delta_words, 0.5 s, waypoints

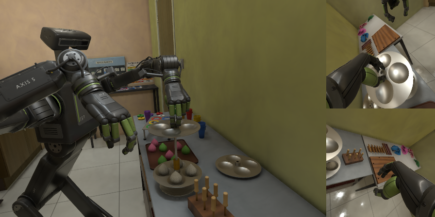R -123 208 462, 0 100 0, 84 0 -55, 42, tips 15 18 124, 24 76 125, 7 75 125, -10 40 66, -22 39 59. L 22 228 670, 0 100 -1, -18 1 98, 14, tips 14 -33 124, 24 -62 125, 6 -61 124, -10 -43 56, -22 -42 51. Base. Camera 479, -2 25 97, 100 7 0

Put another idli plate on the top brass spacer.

R right 0 close 1t500500500i500500500m500501500r500500500l500500500 L down 14 away 1 tipaway 0 close 13t504484495i498510497m500505498r500500500l500500500 B500500500
